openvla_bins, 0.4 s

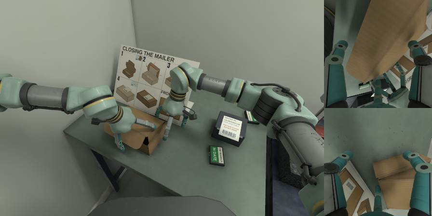R 28 79 660, -18 79 58, -94 3 -34, 125, tips 0 -71 147, 61 35 147, -62 35 146. L -112 83 592, 21 42 88, -51 -73 46, 142, tips 0 82 146, 71 -41 147, -71 -41 147. Base. Camera 571, 0 -72 -69

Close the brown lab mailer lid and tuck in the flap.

128 128 128 128 128 128 225 128 128 128 128 128 128 128 128 128 131 119 129 125 126 131 255 128 128 128 128 128 128 128 128 128 128 128 128
